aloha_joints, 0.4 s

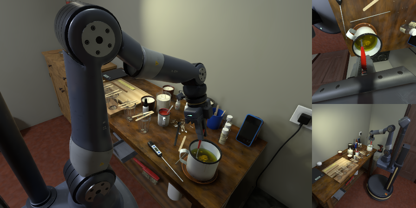R joints 8 13 97 -21 66 -97, 427 -124 192, 4 -34 -94, 99 13 0, 15. Torso joints 532. Base. Camera -37 -328 618, 61 58 -54, 71 -71 4
[0.138, 0.235, 1.693, -0.368, 1.146, -1.697, 0.14, 0.532, 0.000, 0.000, 0.000]

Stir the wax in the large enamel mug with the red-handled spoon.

[0.219, 0.342, 1.558, -0.361, 1.144, -1.784, 0.07, 0.532, 0.000, 0.000, 0.000]
